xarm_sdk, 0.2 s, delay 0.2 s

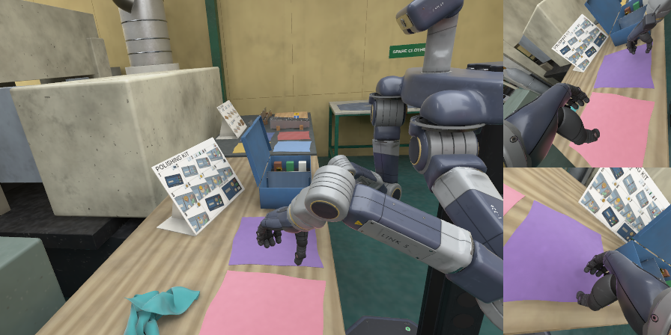R 364 -42 55, -1 0 -100, 95 -32 -1, 45, tips 15 21 124, 21 79 125, 4 83 125, -13 85 122, -28 87 109. L 405 319 207, 6 -10 -99, -68 73 -11, 59, tips 15 -11 125, 21 -85 125, 4 -86 125, -12 -85 122, -28 -87 109. Base. Camera 363 849 603, 18 -92 -35, -98 -17 -8
right.set_servo_cartesian([364.4, -42.1, 55.4, -179.7, 0.2, 71.3])
right.set_gripper_position(401)
right.move_thumb(15.5, 20.8, 123.6)
right.move_index(20.8, 78.8, 124.9)
right.move_middle(3.7, 83.5, 124.7)
right.move_ring(-12.6, 85.5, 121.9)
right.move_little(-27.6, 87.2, 109.1)
left.set_servo_cartesian([405.3, 318.7, 206.6, -173.5, -1.0, -137.2])
left.set_gripper_position(527)
left.move_thumb(14.7, -11.2, 124.7)
left.move_index(21.0, -85.1, 125.3)
left.move_middle(4.1, -86.1, 125.1)
left.move_ring(-12.3, -85.2, 121.7)
left.move_little(-27.5, -87.0, 109.0)
base.move(0.0, 0.0, 0.0)

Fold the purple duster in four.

right.set_servo_cartesian([390.8, -70.0, 56.3, -180.0, 0.1, 76.9])
right.set_gripper_position(525)
right.move_thumb(15.4, 9.6, 124.2)
right.move_index(20.9, 83.6, 125.2)
right.move_middle(3.7, 84.4, 124.9)
right.move_ring(-12.6, 84.9, 121.9)
right.move_little(-27.5, 86.8, 109.2)
left.set_servo_cartesian([419.9, 258.3, 169.2, -175.3, -0.8, -123.2])
left.set_gripper_position(537)
left.move_thumb(14.8, -8.9, 124.4)
left.move_index(21.0, -84.7, 125.3)
left.move_middle(4.1, -84.8, 125.1)
left.move_ring(-12.4, -84.7, 121.6)
left.move_little(-27.5, -87.5, 109.0)
base.move(0.0, 0.1, 0.0)
